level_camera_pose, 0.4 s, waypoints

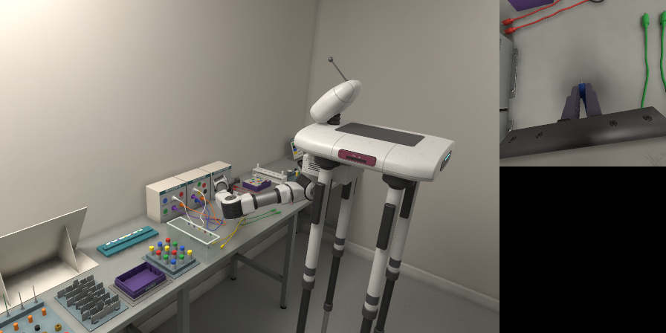R -30 917 1830, 35 78 51, 83 0 -56, 12. Base. Camera 966, 2 35 94, 100 -6 0
R492729708535578551583500444012 B500500500

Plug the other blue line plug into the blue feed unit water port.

R485714704542589516536500407000
